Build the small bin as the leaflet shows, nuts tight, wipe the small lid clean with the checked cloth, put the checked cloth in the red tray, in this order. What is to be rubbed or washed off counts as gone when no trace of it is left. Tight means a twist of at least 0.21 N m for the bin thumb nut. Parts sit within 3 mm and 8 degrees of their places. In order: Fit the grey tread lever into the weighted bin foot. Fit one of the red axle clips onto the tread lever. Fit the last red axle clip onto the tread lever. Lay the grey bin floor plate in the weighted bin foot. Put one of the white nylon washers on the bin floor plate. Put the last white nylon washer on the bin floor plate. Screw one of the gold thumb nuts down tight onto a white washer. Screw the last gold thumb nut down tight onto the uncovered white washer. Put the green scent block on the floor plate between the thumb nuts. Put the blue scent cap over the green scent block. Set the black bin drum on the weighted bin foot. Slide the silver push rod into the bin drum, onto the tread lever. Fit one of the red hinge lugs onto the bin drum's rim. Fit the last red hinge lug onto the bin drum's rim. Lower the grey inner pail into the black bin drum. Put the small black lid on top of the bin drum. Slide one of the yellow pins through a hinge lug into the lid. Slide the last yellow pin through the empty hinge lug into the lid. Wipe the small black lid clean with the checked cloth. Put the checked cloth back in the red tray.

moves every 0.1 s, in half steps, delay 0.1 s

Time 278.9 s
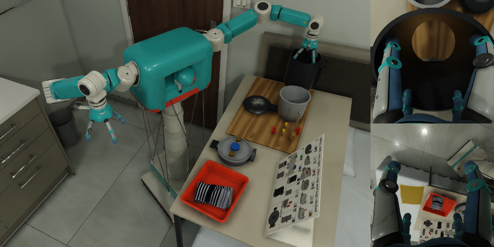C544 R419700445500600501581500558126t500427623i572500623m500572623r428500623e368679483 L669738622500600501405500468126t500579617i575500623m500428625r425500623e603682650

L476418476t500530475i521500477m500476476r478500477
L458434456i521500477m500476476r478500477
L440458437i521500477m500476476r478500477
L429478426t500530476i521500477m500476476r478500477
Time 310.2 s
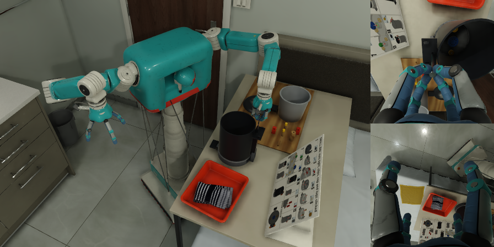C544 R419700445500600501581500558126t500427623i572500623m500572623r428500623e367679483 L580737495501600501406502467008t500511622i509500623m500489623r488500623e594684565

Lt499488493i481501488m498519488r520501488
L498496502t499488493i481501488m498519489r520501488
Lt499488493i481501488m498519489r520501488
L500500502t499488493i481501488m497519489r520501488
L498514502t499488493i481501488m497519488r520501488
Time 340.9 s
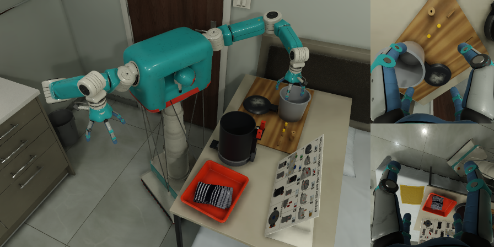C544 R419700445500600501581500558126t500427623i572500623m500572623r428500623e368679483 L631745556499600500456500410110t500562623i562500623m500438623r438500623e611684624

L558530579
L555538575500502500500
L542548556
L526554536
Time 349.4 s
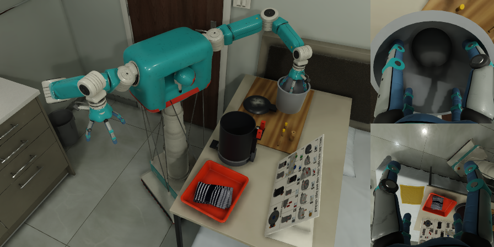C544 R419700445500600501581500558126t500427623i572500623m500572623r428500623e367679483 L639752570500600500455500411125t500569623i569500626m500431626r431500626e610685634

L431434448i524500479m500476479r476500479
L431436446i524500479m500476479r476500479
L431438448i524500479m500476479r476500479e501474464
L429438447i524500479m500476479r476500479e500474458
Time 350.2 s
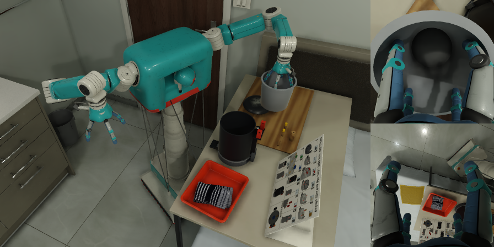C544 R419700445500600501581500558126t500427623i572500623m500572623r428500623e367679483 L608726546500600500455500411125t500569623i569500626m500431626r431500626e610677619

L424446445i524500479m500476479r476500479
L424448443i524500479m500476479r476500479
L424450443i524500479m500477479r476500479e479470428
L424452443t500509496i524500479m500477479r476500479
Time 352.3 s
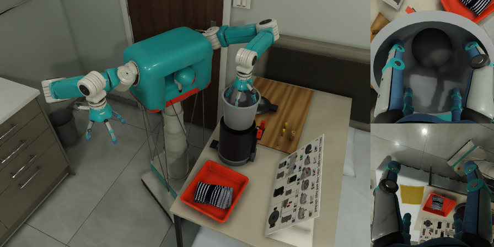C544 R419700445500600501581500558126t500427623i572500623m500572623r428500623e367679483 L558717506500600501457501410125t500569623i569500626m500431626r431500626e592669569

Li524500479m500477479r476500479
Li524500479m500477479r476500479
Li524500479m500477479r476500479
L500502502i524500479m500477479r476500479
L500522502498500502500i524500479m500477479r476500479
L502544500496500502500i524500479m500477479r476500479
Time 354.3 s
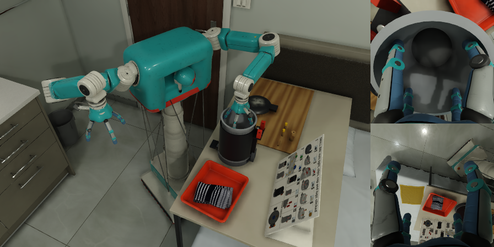C544 R419700445500600501581500558126t500427623i572500623m500572623r428500623e367679483 L558751506499600499457499410125t500569623i569500626m500431626r431500626e596685567

Li524500479m500477479r476500479
Li524500479m500477479r476500479
Li524500479m500477479r476500479
Li524500479m500477479r476500479
L500502502i524500479m500477479r476500479
L498514502i524500479m500477479r476500479
L498522502i524500479m500477479r476500479
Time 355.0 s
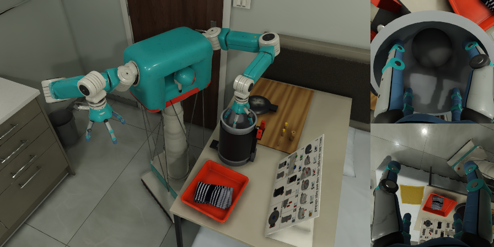C544 R419700445500600501581500558126t500427623i572500623m500572623r428500623e367679483 L558751506499600499457499410125t500569623i569500626m500431626r431500626e596686567

L498522502i524500479m500477479r476500479
L498522502i524500479m500477479r476500479
L498522502i524500479m500477479r476500479
L500516500i524500479m500477479r476500479
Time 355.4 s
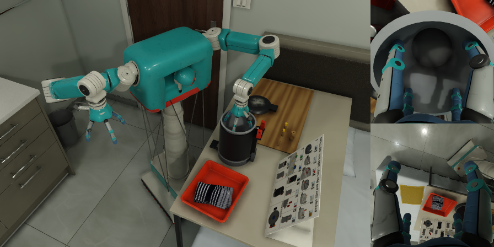C544 R419700445500600501581500558126t500427623i572500623m500572623r428500623e367679483 L558757506499600499457499410125t500569623i569500626m500431626r431500626e596689566

Li524500479m500477479r476500479
L498500502500500502500i524500479m500477479r476500479
L498498502500500502500i524500479m500477479r476500479
Li524500479m500477479r476500479
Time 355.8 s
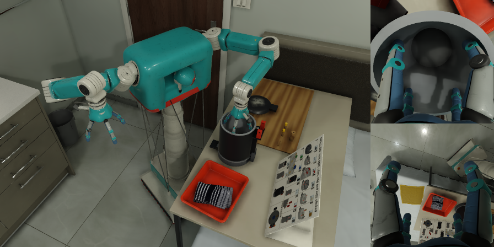C544 R419700445500600501581500558126t500427623i572500623m500572623r428500623e367679483 L558759506499600499457499410125t500569623i569500626m500431626r431500626e596690566

Lt500501501i505500493m500496493r495500493
Lt500495501i501500496m500500496r500500496
Li499500497m500501497r501500497
Li496500500m500505500r504500500
Lt500492502i484500504m500517504r516500504
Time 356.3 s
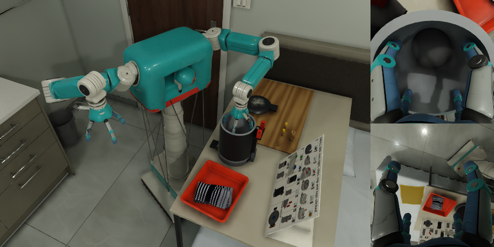C544 R419700445500600501581500558126t500427623i572500623m500572623r428500623e367679483 L558759506499600499457499410121t500566624i569500623m500431622r431500623e596690566

Lt500502499i498500500m500502500r502500500
Lt500495501i489500502m500511502r511500502
Lt500505498i504500498m500496498r496500498
L500490500t500497501i494500501m500507501r506500501e498490500
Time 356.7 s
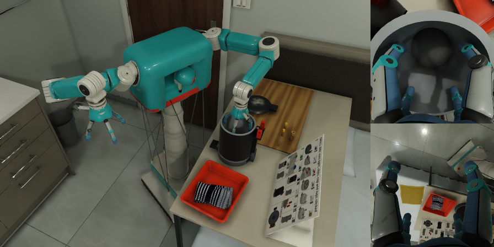C544 R419700445500600501581500558126t500427623i572500623m500572623r428500623e367679483 L558759506499600499457499410110t500563624i561500624m500439624r439500624e596690566

L500466500t500503499i505500499m500494499r495500499
L500444500i504500499r496500499
L498434502
L498442502
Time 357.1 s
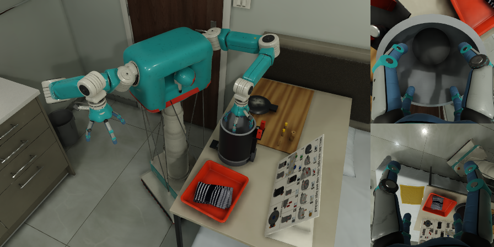C544 R419700445500600501581500558126t500427623i572500623m500572623r428500623e367679483 L558753506499600499457499410111t500563624i562500624m500438624r439500624e596686566

L500466502
L500490502
hold
hold
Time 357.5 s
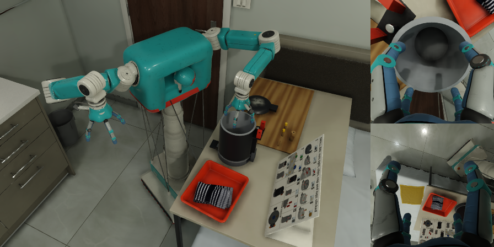C544 R419700445500600501581500558126t500427623i572500623m500572623r428500623e367679483 L558745506498600499457499410115t500564623i564500623m500436624r436500623e596682567

L512476517498490496500t500493500i495500500m500505500r505500500
L530458535497480492500t500487500i489500500m500511500r511500500
L550470558495476490500i489500500r511500500
L563494574495476490500t500492500i489500500m500510500r511500500
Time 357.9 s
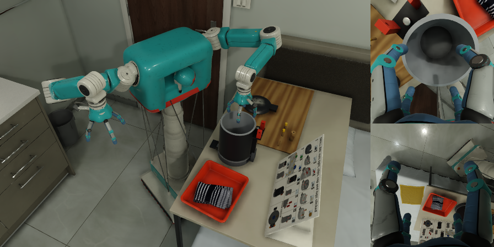C544 R419700445500600501581500558126t500427623i572500623m500572623r428500623e367679483 L562740511502600498466499406100t500556623i557500623m500443624r443500623e598679572

L570512582495478492500i496500500m500509500r504500500
L570520580495482492500t500497500i496500500m500504500r505500500e537500591
L568526578495484492500t500496500i496500500m500504500r504500500e529500590
L566528578495484494500t500501500i492500500m500507500r508500500
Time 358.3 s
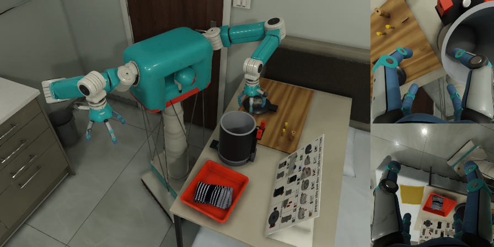C544 R419700445500600501581500558126t500427623i572500623m500572623r428500623e367679483 L578744528509599494481496402085t500550623i550500623m500451624r450500623e607678590

L566530578495484494500t500487499i473500496m500526496r526500496
L568532578495484494500t500500499i498500500m500502500r502500500
L568536576495484494500t500499500i505500500m500494500r495500500
L566538576495486494500t500504500
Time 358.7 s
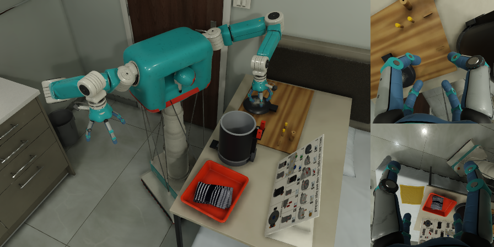C544 R419700445500600501581500558126t500427623i572500623m500572623r428500623e367679483 L592751545514599492493493401067t500544623i537500623m500463623r463500623e611680611

L566540576496486496500m500493500r493500500
L566540576496486496500
L563542574495484494500
L563544572493484495500
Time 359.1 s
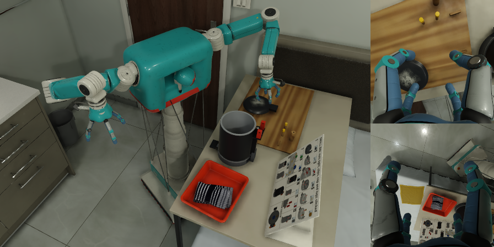C544 R419700445500600501581500558126t500427623i572500623m500572623r428500623e367679483 L607760562518598490503489401079t500547623i546500623m500454623r454500623e610683631

L563548572493484495500
L561552570493484495500
L557558567493482495500
L554562561491480493500
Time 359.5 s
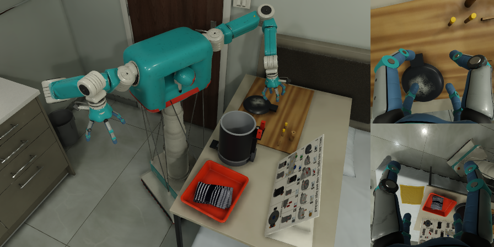C544 R419700445500600501581500558126t500427623i572500623m500572623r428500623e367679483 L620772577523597488515484402080t500547623i546500623m500453623r454500623e606684645

L539566547491482493500
L523564532491484495500e507514491
L511540515494490499500
hold
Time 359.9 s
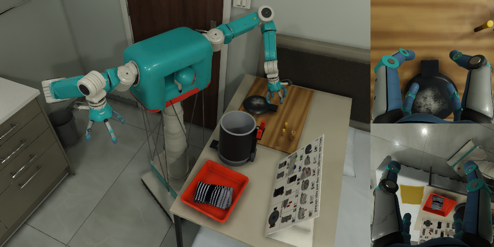C544 R419700445500600501581500558126t500427623i572500623m500572623r428500623e367679483 L628786586529595486527478406080t500547623i546500623m500453623r454500623e605687647

hold
hold
L504520504500498498500
L509542507
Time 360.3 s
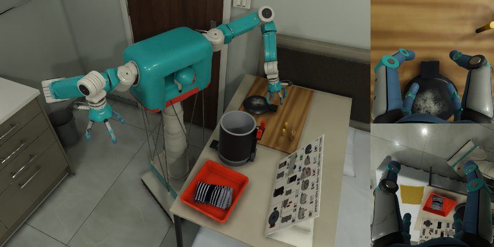C544 R419700445500600501581500558126t500427623i572500623m500572623r428500623e367679483 L628787586529595485527477407080t500547623i546500623m500453623r454500623e605687647

L507552505
L502550504
L498542502
L498530500
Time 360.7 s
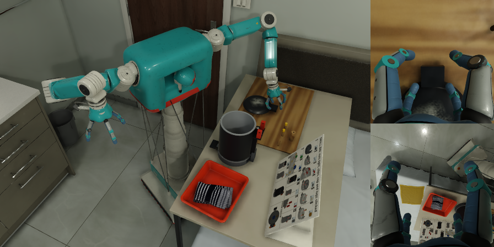C544 R419700445500600501581500558126t500427623i572500623m500572623r428500623e367679483 L630798587530594485528477407080t500547623i546500623m500453623r454500623e608693643

L500514500
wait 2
Lt500496500i496500500m500504500r504500500
Lt500495500i495500500m500505500r505500500
Lt500495500i495500500r505500500
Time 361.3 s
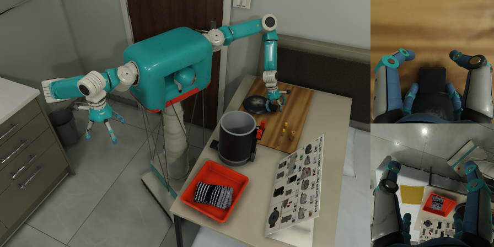C544 R419700445500600501581500558126t500427623i572500623m500572623r428500623e367679483 L630801587530594485528477407079t500546623i546500623m500454623r454500623e609695641

Lt500495500i495500500m500505500r505500500
Lt500495500i495500500m500505500r499500500
Lt500495500i495500500m500505500r499500500
Lt500495500i495500500m500500499
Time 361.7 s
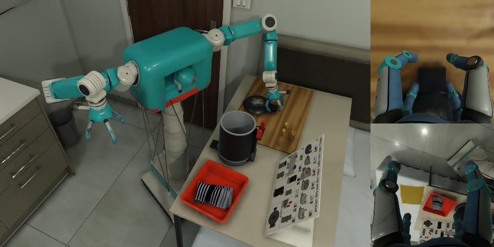C544 R419700445500600501581500558126t500427623i572500623m500572623r428500623e367679483 L629801587530594485528477407067t500539623i540500623m500459623r458500623e609696641

L500498500t500495500i495500500m500499500
Lt500495500i495500500
Lt500495500i495500500
Lt500495500i495500500
